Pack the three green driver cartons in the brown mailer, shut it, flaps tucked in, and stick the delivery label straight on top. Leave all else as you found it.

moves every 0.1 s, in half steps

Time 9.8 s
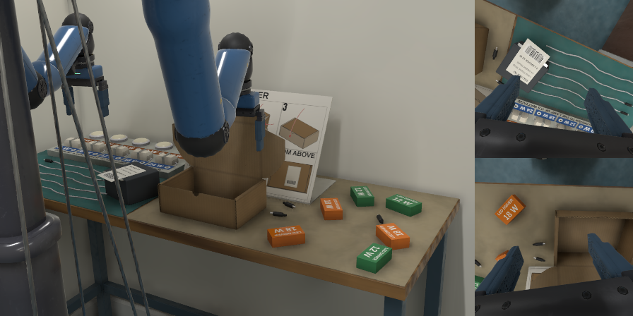C519 R498611597500600500405500532094e482577523 L397602652500600500405500532094e382566577

hold
R514508482502500499500
R536522454508500498500
R551532434504500500500
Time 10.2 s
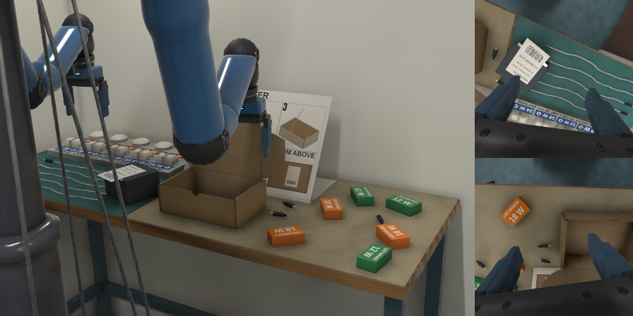C519 R502613592501600503405500532094e482579517 L396603652500600500405500532094e382566577

R555534430498500501500
R555534430494500501500
R554534432
R553534435
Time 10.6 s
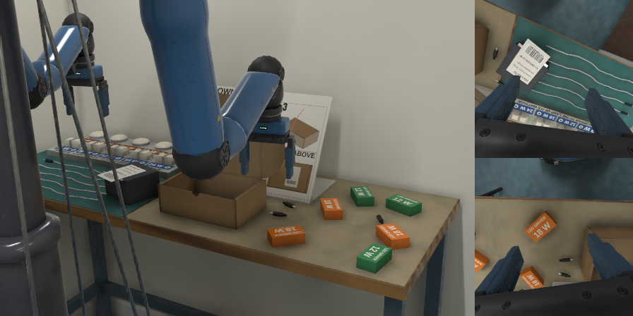C519 R516622575500600501405499532094e482582506 L397602652500600500405500532094e382566577

R552534433
R552532433
R552532431
R553534431
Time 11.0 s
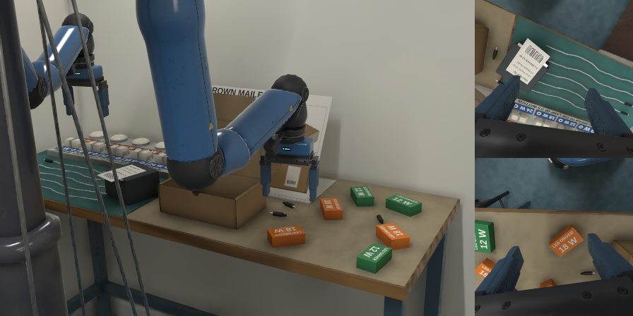C519 R527629560500600501405499532094e480583497 L397602652500600500405500532094e382566577

R554534432
R540524453
R517510479
hold
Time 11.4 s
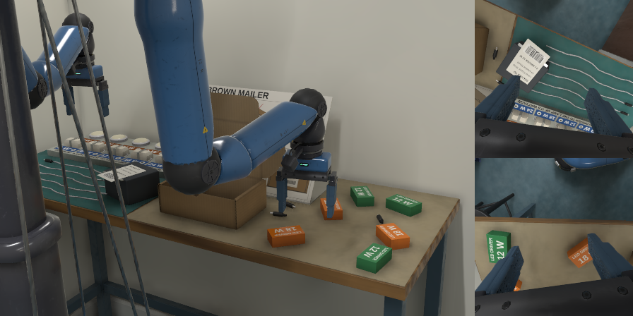C519 R534633551500600501405499532094e479584494 L397602652500600500405500532094e382566577

hold
hold
hold
hold
B503500498
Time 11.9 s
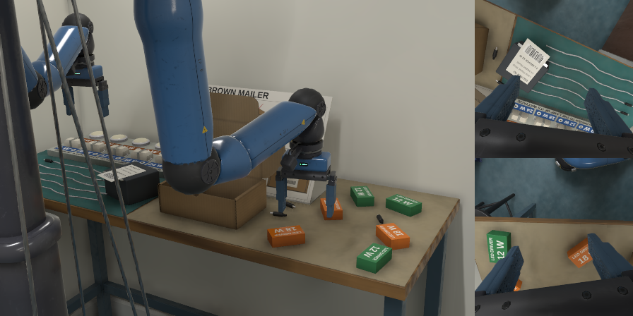C519 R534633551500600500405500532094e479584494 L397602652500600500405500532094e382566577

B508500495
B513500492
B518500490
B522501487
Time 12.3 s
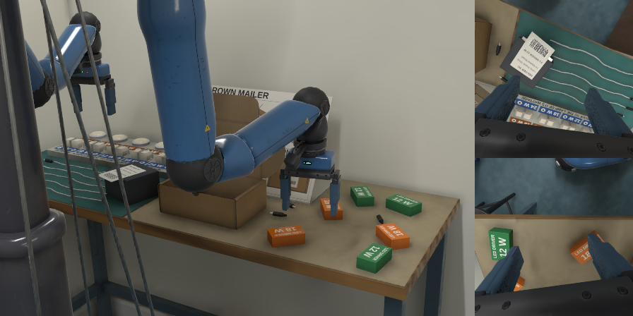C519 R536633553500600501406500534094e481584497 L402602657500600500406500534094e386566582

B526501484
B529500482
B532500481
B533500480
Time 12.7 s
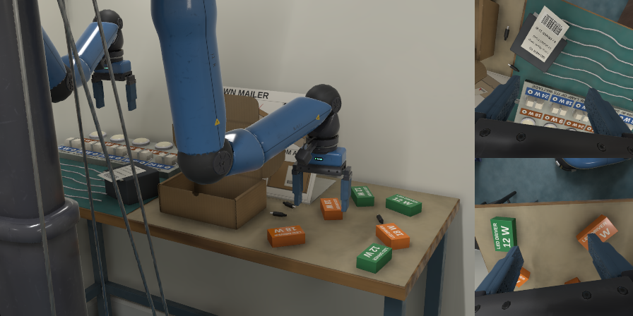C519 R543633559500600500408500538094e485584506 L413602668500600500408500538094e395566596

B534500479
B535500479
B535500479
B533500480
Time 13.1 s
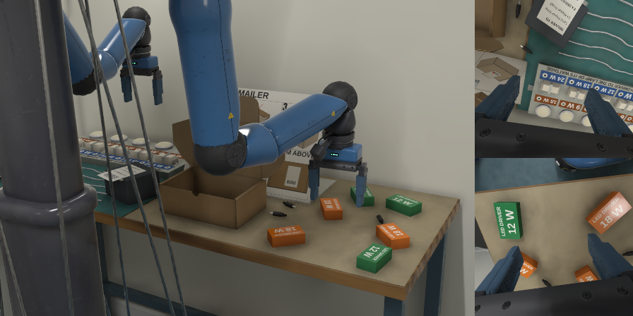C519 R553633566500600500411500545094e491584516 L432602684500600500411500545094e407566612

B530500481
B528501483
B524501485
B520500488
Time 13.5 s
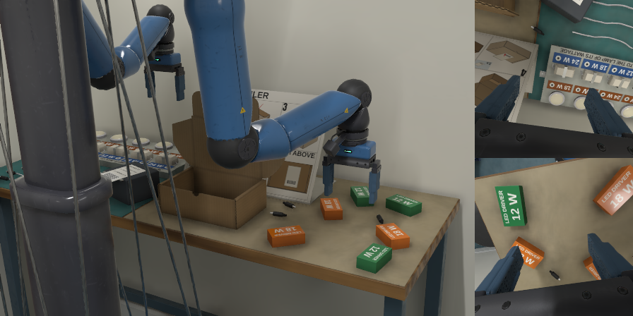C519 R561633570500600500413500549094e496584524 L446603695500600500413500549094e418566624

B516500490
B512500493
B507500496
hold
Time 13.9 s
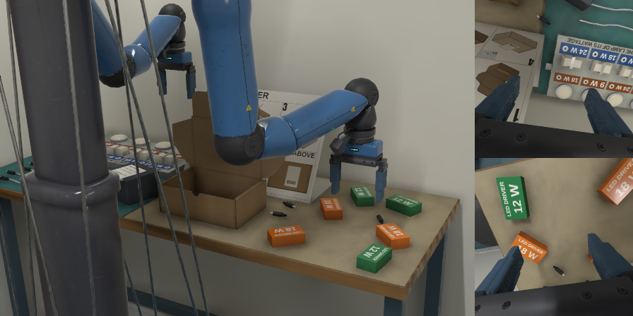C519 R565634572500600500414500551094e499584527 L453603700500600500414500551094e423566629

hold
hold
hold
hold
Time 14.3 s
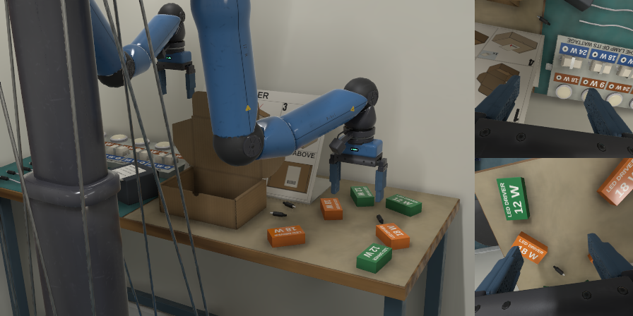C519 R565633572500600500414500551094e499584527 L452602699500600500414500551094e423566629

L501500502
hold
hold
hold
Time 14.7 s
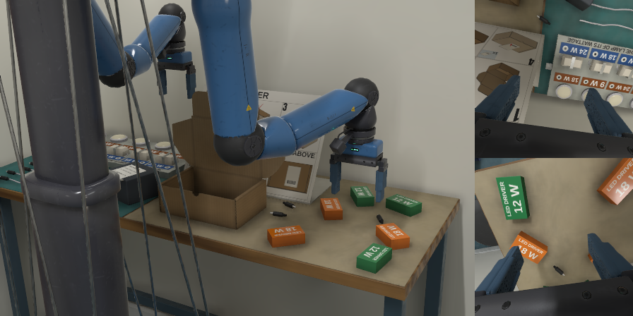C519 R565633572500600500414500551094e499584527 L453602700500600500414500551094e423566629

R506506468500504500466
R514514436500510500500
R517518427500512500500
R517518427500510500500
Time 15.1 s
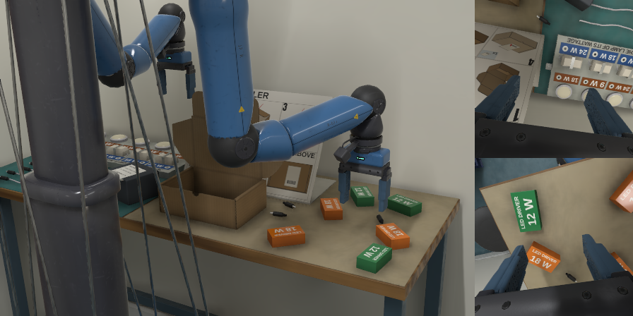C519 R567636561500600500417500556073e496584525 L452602699500600500414500551094e423566629

R517518427500510500500
R515516431499510498500
R508510458497506500500
hold
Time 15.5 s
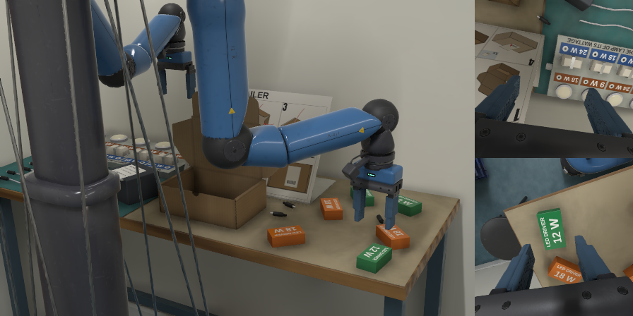C519 R570639548500600500421499561060e494584524 L453602699500600500414500551094e423566629

R500500500
hold
R500504500
R503534500
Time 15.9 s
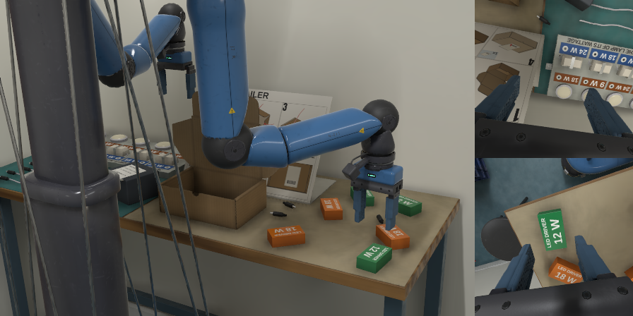C519 R570640548500600500421500561060e494584524 L453602699500600500414500551094e423566629

R503564500
R500576500
R500572500
R500560500
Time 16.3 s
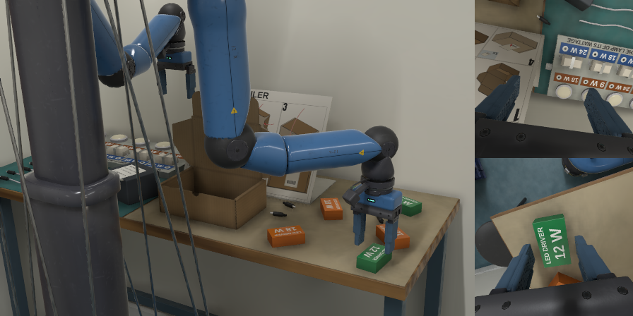C519 R570655548499600500421500561060e495584524 L453602699500600500414500551094e423566629

R500544500
R500524500
hold
hold
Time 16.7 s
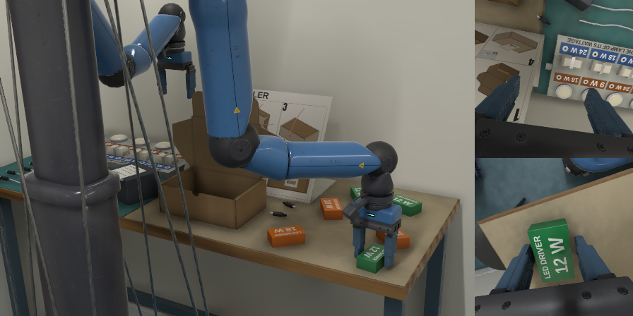C519 R570662548500600500421500561060e496584525 L453602699500600500414500551094e423566629

hold
R500500500500500500479
hold
hold
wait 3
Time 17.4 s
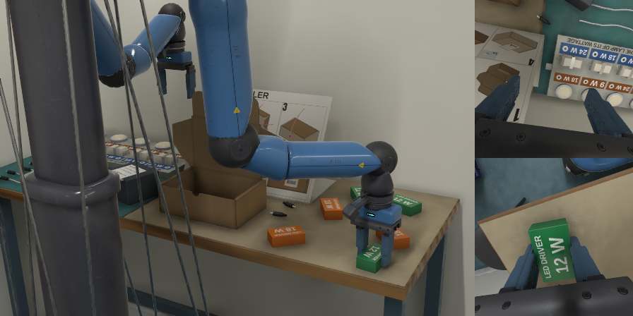C519 R570662548500600500421500561045e496584525 L453602699500600500414500551094e423566629

hold
hold
R499492498500500500494
R497460500
R497428502
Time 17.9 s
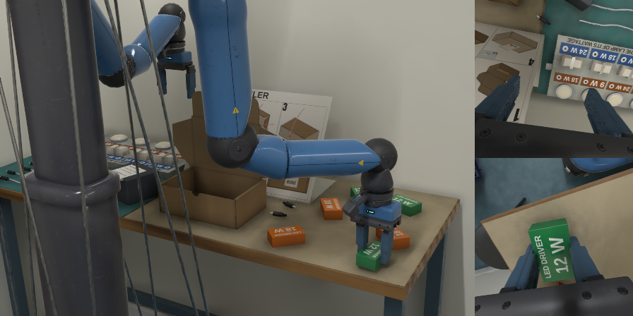C519 R570658548500600500421500561044e495584524 L453602699500600500414500551094e423566629

R486414511
R470416523
R451430541500498500500
R432450555500496500500
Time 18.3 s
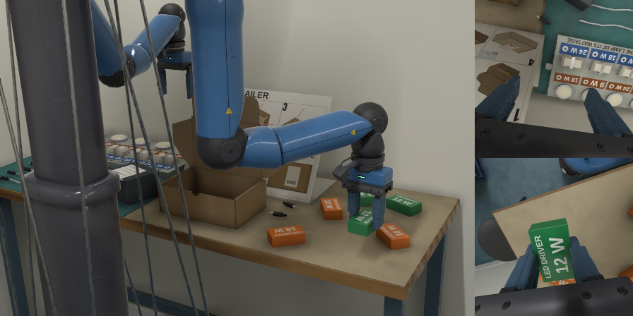C519 R564640553501600500421501561044e490584522 L453602699500600500414500551094e423566629

R420470564
R416484568501498502500
R413494567501496502500
R416500568
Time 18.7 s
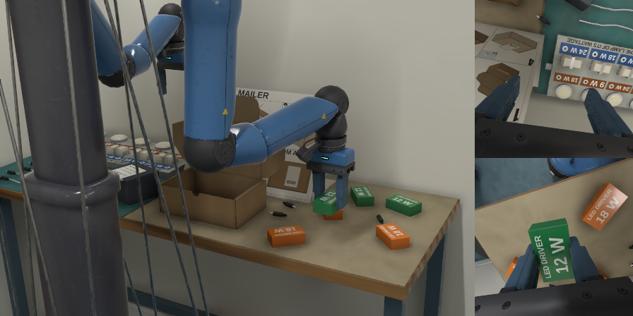C519 R546636568501600499419501559044e485583516 L452602699500600500414500551094e423566629

R416504568501498502500
R414504569501496502500
R414502569
R414502569501498502500
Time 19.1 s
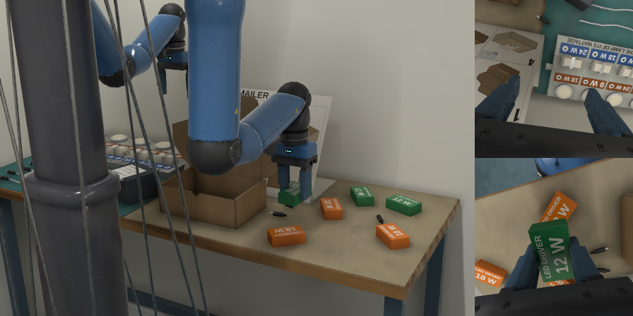C519 R530636581502600499418502557044e488583514 L453602699500600500414500551094e423566629

R414502569501498502500
R414502569500496503500
R414502572
R415502570501498502500
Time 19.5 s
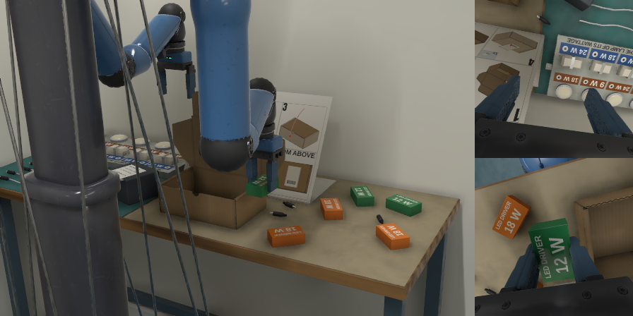C519 R512637597501600499417502556044e494584521 L453602699500600500414500551094e423566629

R414502569501496502500
R414502569
R415500570501498502500
R414500572501496502500
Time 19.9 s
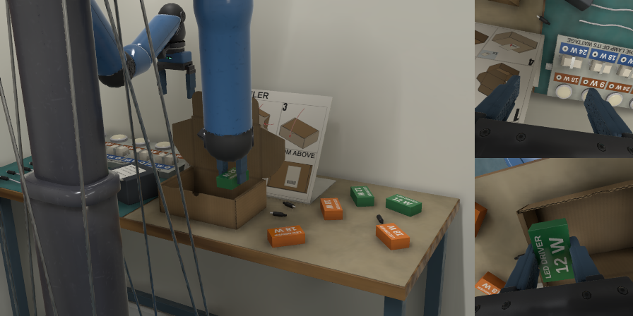C519 R491637614501600499416501554044e494583534 L453602699500600500414500551094e423566629

R413502570
R414502569501498502500
R414500569501496502500
R421500564
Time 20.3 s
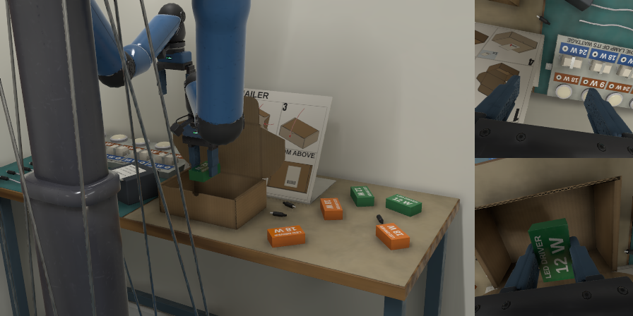C519 R475638627501600500415501552044e489580551 L453602699500600500414500551094e423566629

R451500541
R483498513
hold
hold
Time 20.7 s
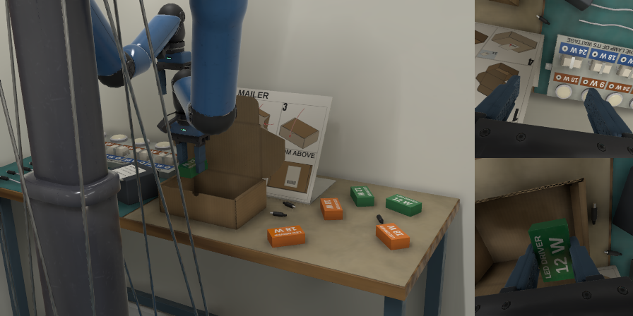C519 R466638635500600500414500551044e486577557 L452602700500600500414500551094e423566629

hold
hold
R498536501
R498572501
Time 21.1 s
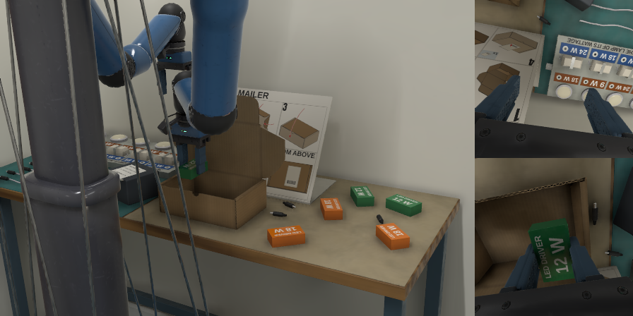C519 R466641635500600500414500551044e486577557 L453602699500600500414500551094e423566629

R500582500
R500576500
R500564500
R499546498
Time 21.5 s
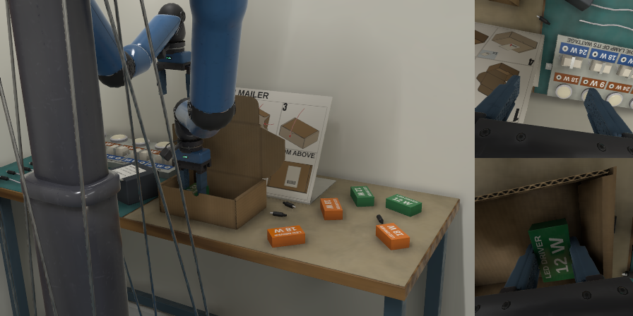C519 R466658635500600499414501551044e485576561 L453602699500600500414500551094e423566629

R499524498
hold
hold
hold
R502500499500500500510
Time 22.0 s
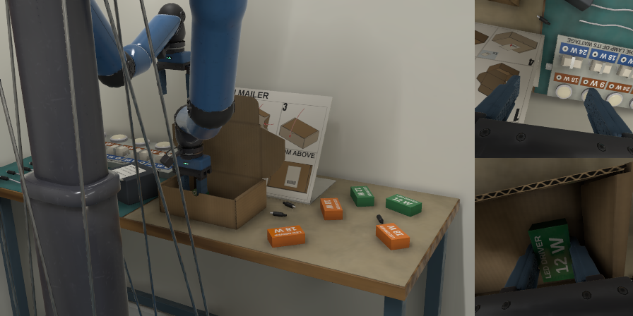C519 R466661635500600500414500551044e485575562 L452602699500600500414500551094e423566629

R502500499500498500508
hold
R500500500500500500500
hold
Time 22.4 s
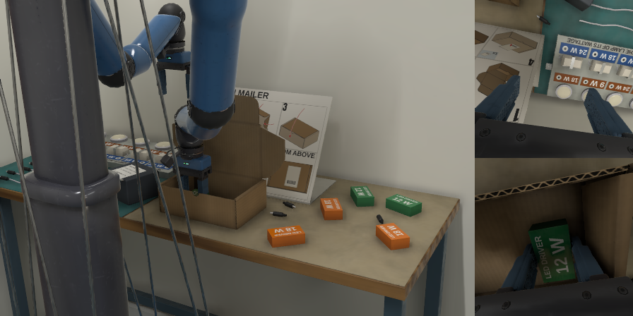C519 R466661634500600500414500551052e485575561 L452602699500600500414500551094e423566629

hold
R500480500
R500444500
R511420494
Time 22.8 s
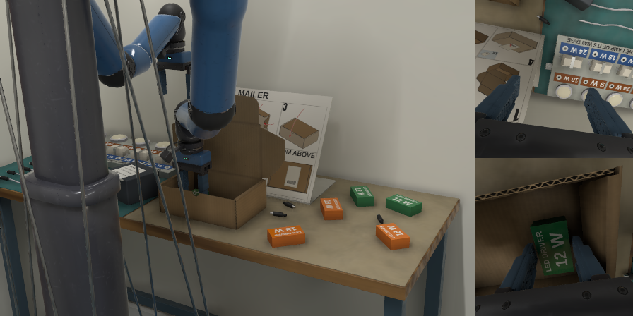C519 R466655635500600500414500551052e485576559 L452602700500600500414500551094e423566629

R525416483502496499500
R545424473503492498500
R569440462505490496500
R585460452505490496500
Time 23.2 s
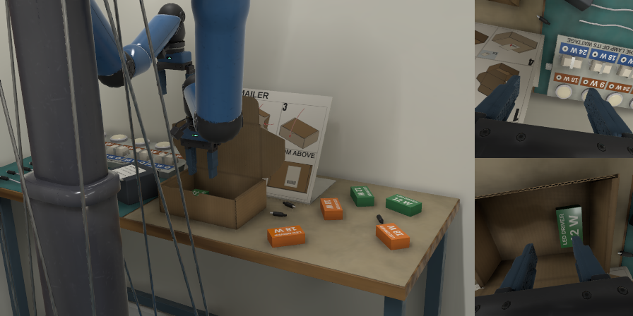C519 R476639629501600503411499546052e490580549 L452602699500600500414500551094e423566629

R591478447505488496500
R595488447506486495500
R596496448506486495500
R599500454508486497500
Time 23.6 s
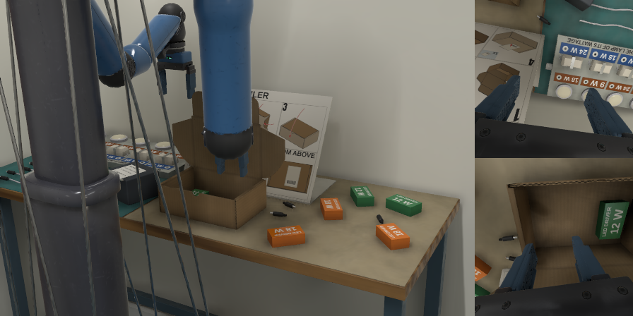C519 R494635619503600508408500539052e494583533 L453602699500600500414500551094e423566629

R601502460508486497500
R602502469509486495500
R605502479509486495500
R608504492509486495500
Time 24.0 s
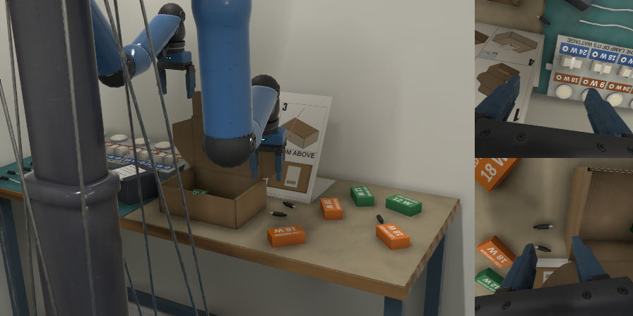C519 R518636611503599515404499527052e494584525 L452602699500600500414500551094e423566629

R608504505509484495500
R607504518508484497500
R607506531508486497500
R605506538508486497500
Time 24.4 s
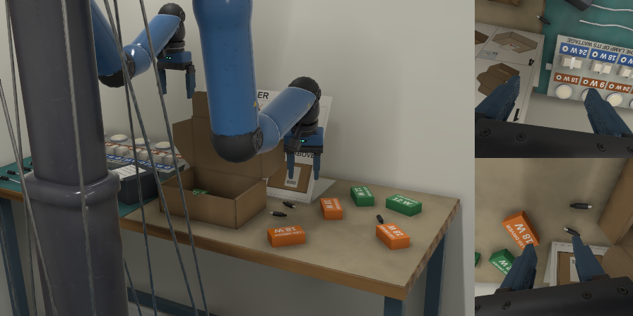C519 R542637614502598522401499516052e499583532 L452602699500600500414500551094e423566629

R603506539509486495500
R602506537510486497500
R601506536509484498500
R603506532509484498500
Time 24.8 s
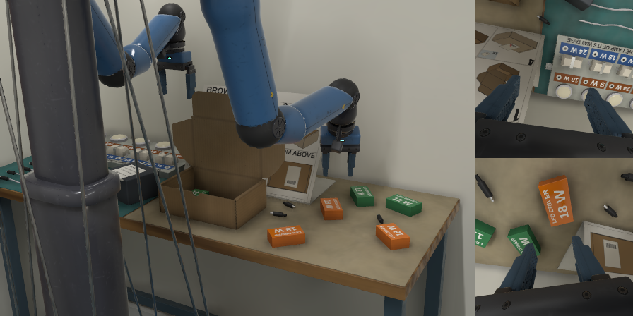C519 R564638622501596529400500504052e512580544 L452602699500600500414500551094e423566629

R604506531512484499500
R580504522509488498500
R537500509
R508498501
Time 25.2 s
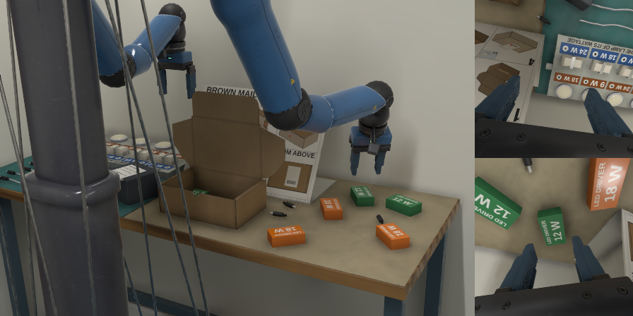C519 R581639627498594534400500495052e524574552 L453602700500600500414500551094e423566629

R499498498500500500500
hold
hold
R499534511502500499508
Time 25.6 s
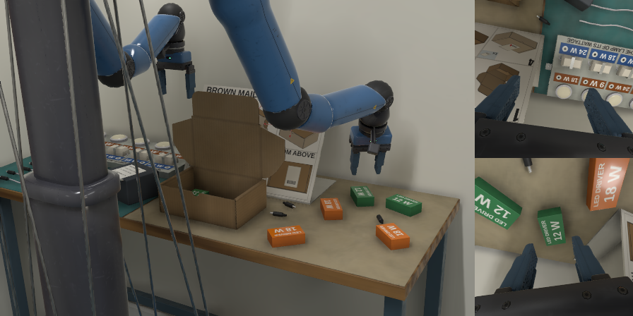C519 R580639626498594534400500495052e524574552 L452602699500600500414500551094e423566629

R499566521
R498574527
R498568527
R497558522
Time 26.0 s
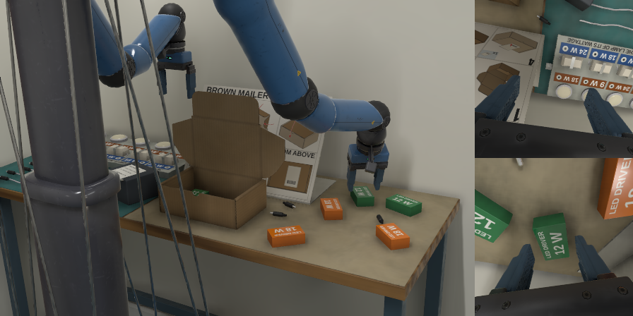C519 R580652631498594534400500495060e529570559 L453602699500600500414500551094e423566629

R498542514
R499522506
hold
hold
